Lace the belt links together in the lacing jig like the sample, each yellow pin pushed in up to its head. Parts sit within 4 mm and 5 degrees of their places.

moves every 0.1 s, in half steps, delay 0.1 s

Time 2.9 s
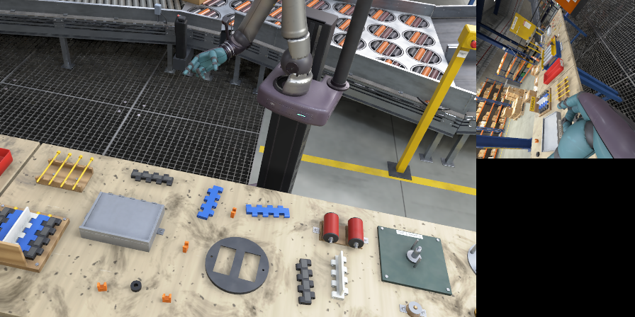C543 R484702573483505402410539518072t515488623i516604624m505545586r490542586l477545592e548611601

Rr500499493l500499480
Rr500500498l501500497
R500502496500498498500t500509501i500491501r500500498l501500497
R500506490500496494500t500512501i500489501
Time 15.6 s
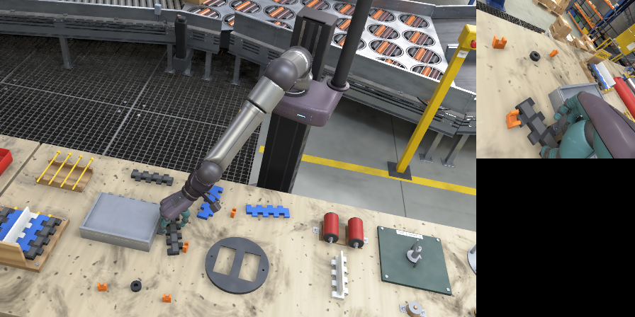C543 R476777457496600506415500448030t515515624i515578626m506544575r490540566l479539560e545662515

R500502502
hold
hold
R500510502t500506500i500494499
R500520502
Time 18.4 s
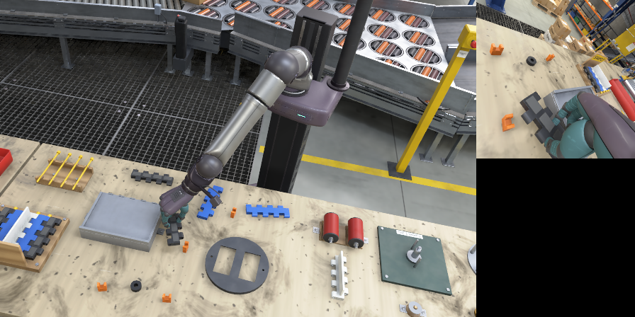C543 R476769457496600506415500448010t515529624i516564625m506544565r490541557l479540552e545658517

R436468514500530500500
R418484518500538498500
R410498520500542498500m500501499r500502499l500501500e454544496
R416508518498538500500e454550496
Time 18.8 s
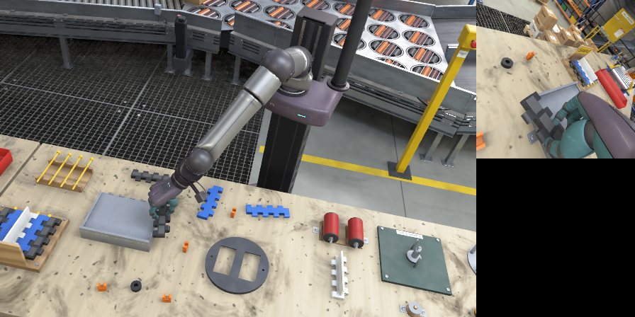C543 R465764459498600506407500463010t515529624i516564625m506545563r490541557l479540551e542658518

R432514516498532500500e462550494
R452516512498522502500
R474516508500512500500
R486512506500506502500
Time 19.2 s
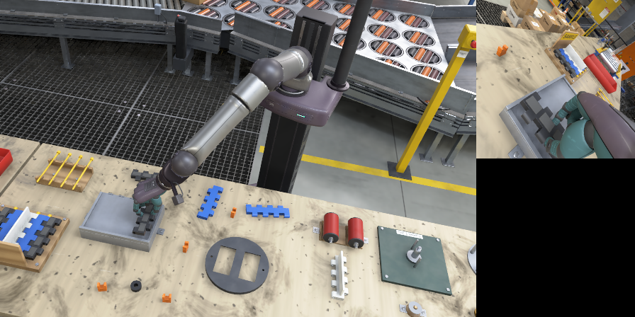C543 R454767461499600506402500480011t515529624i516564625m506545563r490543556l478541551e536665518

hold
hold
R502500502500500500500
hold
hold
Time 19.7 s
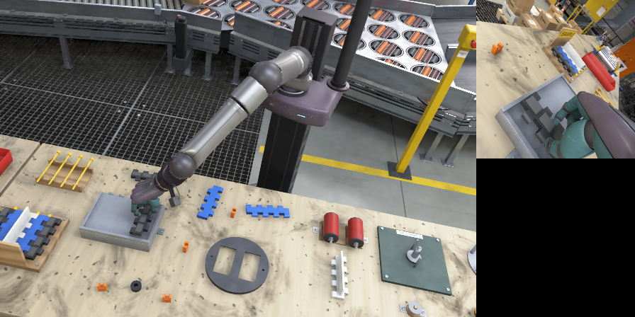C543 R453768462499600506402500482011t515529624i516564625m506545563r490543556l478541551e535668517

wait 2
R500504502500502500500
R500512502500504498500
R502518502
R502520500500504498500
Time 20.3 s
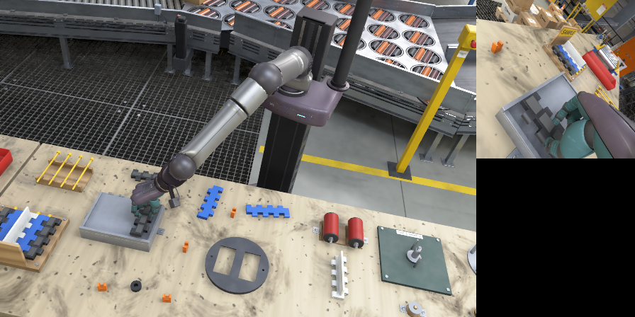C543 R453770462499600507401500483011t515529624i516564625m506545563r490543556l478541551e535668517

R502518500
R500514498t502512497l500501499
R500508500
R500506502
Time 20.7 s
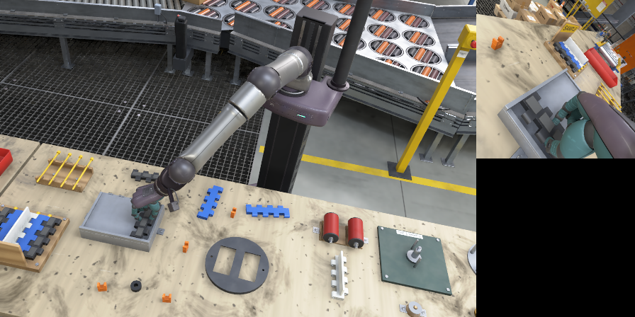C543 R454773461500600507401501484011t515529624i516564625m506545563r490543556l478542551e534671516

hold
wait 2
Rt502509498i501491498
R500496502t500503499i500497499
R500492502t500499500i500501500
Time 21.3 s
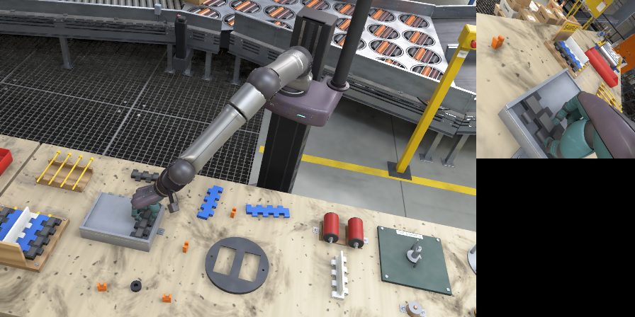C543 R454774461500600507401501484011t516529624i516564625m506545563r490543556l478542550e534672516

R500486502t500497500i500503500
R500474510498494500500t500495500i500505500
R500466520496486500500t500487500i500513500m500499505r500498503l501498503
R496462538492472498500t500490500i500510500m500498507r500497504l500499503
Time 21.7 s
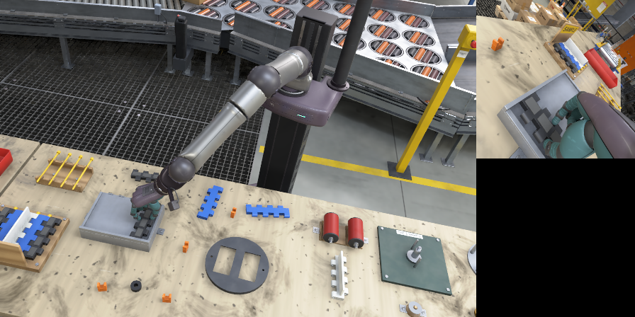C543 R453771462500600506402501483018t515524624i516569625m506545563r490543556l478542551e534671517

R494466554490460496500m500498507r500500505l501498506
R492472568488448494500m500500506r500499503l500499503
R494478576486440494500m500500505r500500502l501498503
R494482578486438492500r500500502l501499503
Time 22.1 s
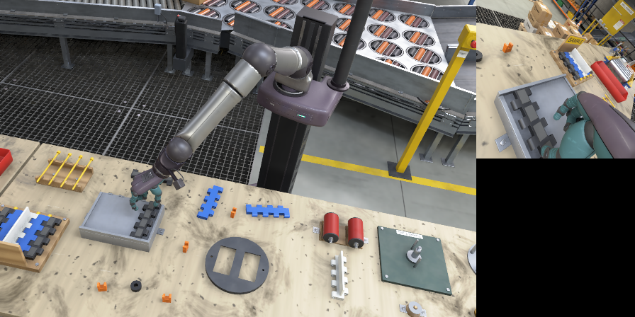C543 R453766470501600501408502460030t515516624i516578625m506544572r490541561l478540556e529658525

R494486576486436490500r500500502
R494488574486436490500r500500502e345502707
R492490572486436490500r500500502l500500501e353542721
R490490572486436488500r500500502e371578723
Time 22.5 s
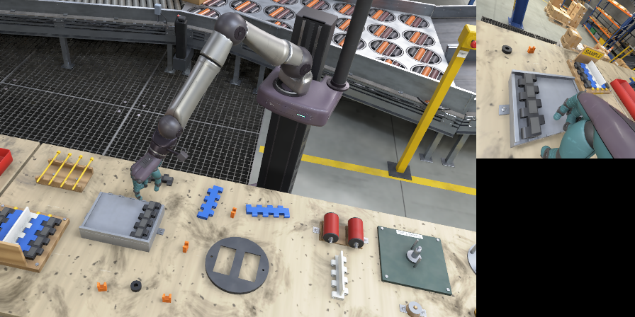C543 R452765483507600496429502430030t515515624i516578625m506543574r490541564l479539559e507650552

R488490574488436486500e395608713
R484492578490436486500e421628686
R484496580490436484500e447632650
R488506580492434482500
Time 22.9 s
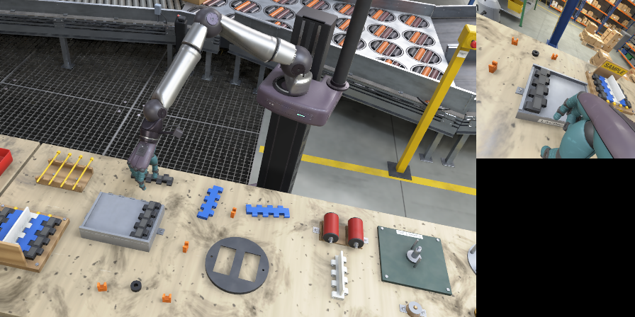C543 R451764495516599495459502409030t515515624i516578625m506543574r490541566l479539559e489664587

R490518578494434482500
R492534576496434482500
R494546574498436482500
R496552568498442484500
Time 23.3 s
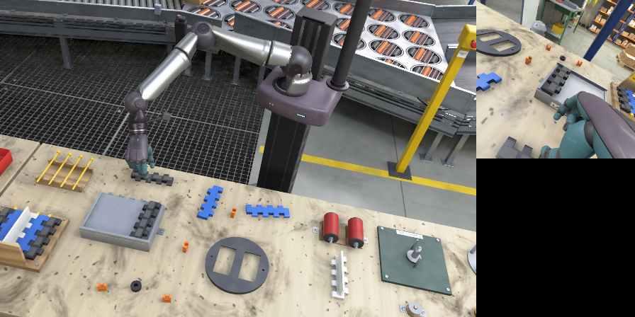C543 R449768508527596500496501400030t515515624i516578625m506543574r490541566l479539559e484684600

R498550556500450488500
R500542540500466492500
R502532524502478494500
R502520514
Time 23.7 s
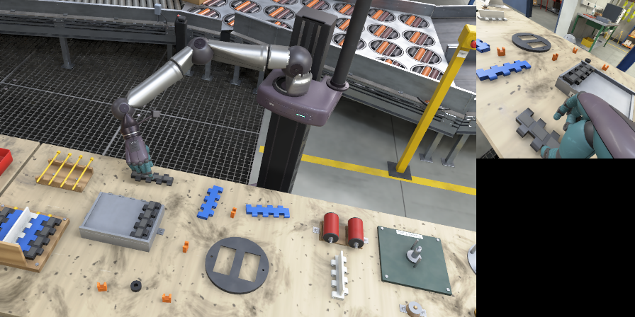C543 R449776517533594507523500403030t515515624i516578625m506543574r490541566l479539559e483696596

hold
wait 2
R502498500
hold
R502502500t500505500i500496500
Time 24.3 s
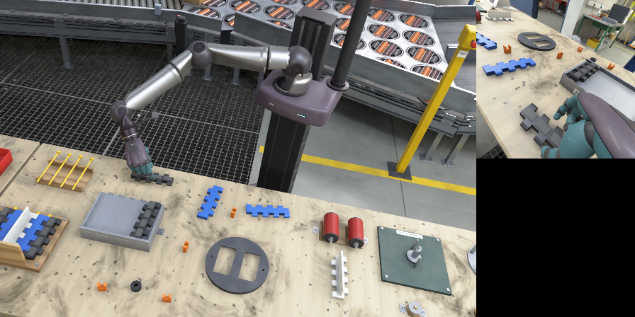C543 R449778518533594509526500403030t515515624i516578625m506543574r490541566l479539559e483699594

R502514496500500502500
R504526494t500505500i500496500
R504530496498500502500t500504500i500496500
R504526498t500504500i500496500
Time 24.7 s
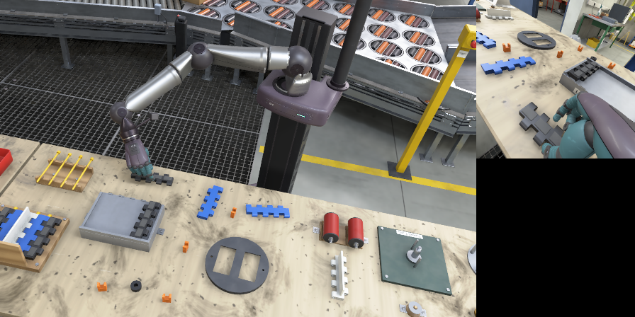C543 R449780517533594509526500403024t515520624i516574625m506543574r490541566l479539559e483700593

R502516500i499496500
Rt499504500i499496500
Rt500504500i500496500
Rt500504500i500495500
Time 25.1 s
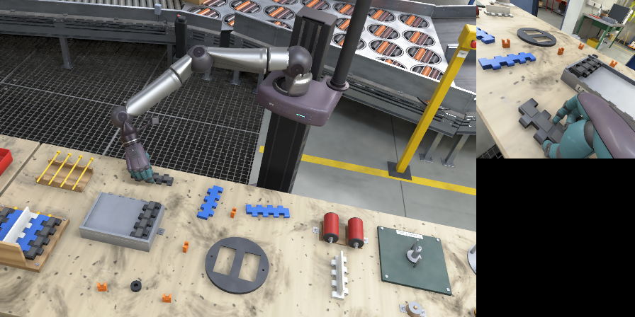C543 R449784517533594508526500403017t515524624i515569625m506543574r490541566l479539559e483703592

Rt500504500i500495500
Rt500504500i500495500
Rt500501500i500498500
Rt500505498i501494498m500500499
